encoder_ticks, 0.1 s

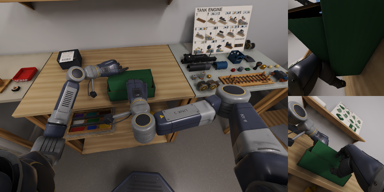R joints 7 74 -98 114 -6 -94 95, 465 84 919, 64 19 -75, 74 13 66, 23, tips 15 22 125, 14 77 126, 6 44 74, -10 40 66, -22 39 60. L joints 45 44 -47 82 78 -53 -100, 651 193 881, 83 -7 -55, -7 97 -24, 67, tips 16 8 123, 15 -105 124, 6 -43 74, -10 -40 66, -22 -39 59. Torso joints 455. Base. Camera 106 6 1312, 64 4 -77, 6 -100 0
2128,2894,929,3343,1978,977,3133,23,15,22,125,14,77,126,6,44,74,-10,40,66,-22,39,60,2559,2554,1515,2985,2934,1447,916,67,16,8,123,15,-105,124,6,-43,74,-10,-40,66,-22,-39,59,455,0,0,2048

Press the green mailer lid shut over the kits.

2088,2937,1025,3309,2086,940,3049,22,15,22,125,15,73,126,6,44,75,-10,40,66,-21,39,60,2555,2529,1515,2974,2943,1472,869,67,19,8,123,16,-107,123,7,-44,73,-10,-40,66,-21,-39,59,454,0,0,2048
